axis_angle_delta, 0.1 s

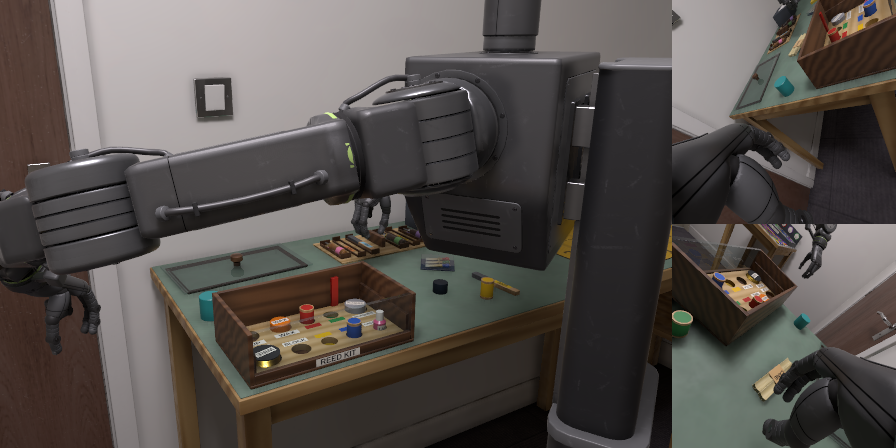R 392 -310 104, 0 -1 -100, 49 87 -1, 26, tips 12 20 104, 20 58 105, 5 59 105, -8 33 55, -18 33 49. L 566 291 90, -1 5 -100, -26 96 5, 53, tips 13 -6 104, 20 -72 105, 6 -72 105, -8 -33 56, -18 -33 49. Base. Camera -148 740 500, 49 -82 -31, -86 -51 0

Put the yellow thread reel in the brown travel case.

right position: -1.1 6.1 1.0; rotation: 0.79 -0.02 -0.61 0.8; gripper: 2.6; thumb: 0.0 0.0 0.0; index: 0.0 -0.1 0.0; middle: 0.0 0.1 0.0; ring: 0.0 0.0 0.0; little: 0.0 0.0 0.0
left position: 0.0 0.0 0.0; gripper: 5.3; thumb: 0.0 0.0 0.0; index: 0.0 0.0 0.0; middle: 0.0 -0.1 0.0; ring: 0.0 0.0 0.0; little: 0.0 0.0 -0.1
base: 0.0 0.0 0.0
